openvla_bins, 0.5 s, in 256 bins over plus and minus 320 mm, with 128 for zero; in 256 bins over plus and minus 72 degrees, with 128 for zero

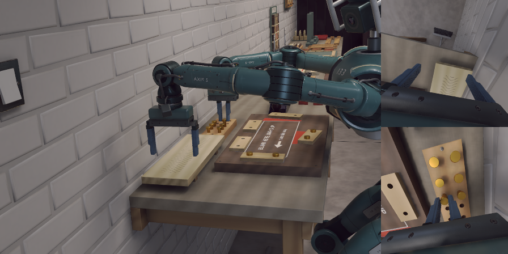R 131 -35 1833, 7 96 26, -95 -2 32, 19. L -44 63 1274, 7 96 27, -95 -2 31, 110. Base. Camera 523, -6 -96 -27

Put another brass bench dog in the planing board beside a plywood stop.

157 105 134 128 128 128 22 128 128 128 128 128 128 255 128 128 128
